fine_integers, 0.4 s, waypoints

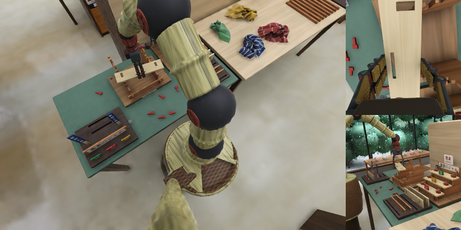R 615 1 180, 0 1 -100, 98 -21 0, 71. Base. Camera 23 160 911, 29 -21 -93, -57 -82 0
61489,95,18018,-24442,-19670,-56,7132,0,0,0

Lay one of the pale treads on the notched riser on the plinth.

60061,234,10998,-22231,-22155,-113,5878,1,2,3
